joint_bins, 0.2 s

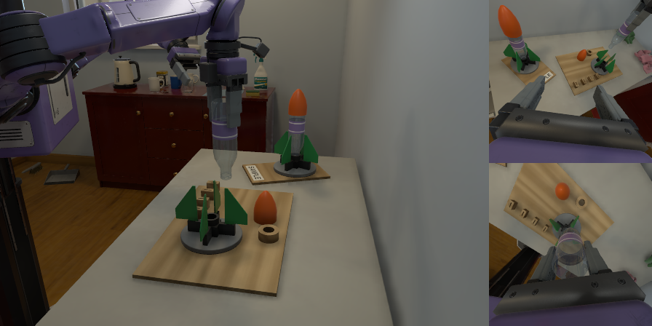R joints 129 55 63 85 -28 -121 -141, 535 -351 294, 1 0 -100, 47 -88 0, 51. L joints 125 59 68 118 103 43 -10, 516 81 310, 41 -68 -61, -81 -58 10, 94. Torso joints 744. Base. Camera 437 -1103 486, 17 92 -36, 98 -18 0

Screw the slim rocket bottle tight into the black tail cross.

128 139 131 146 124 128 111 132 128 128 128 128 128 128 128 255 128 128 128 128
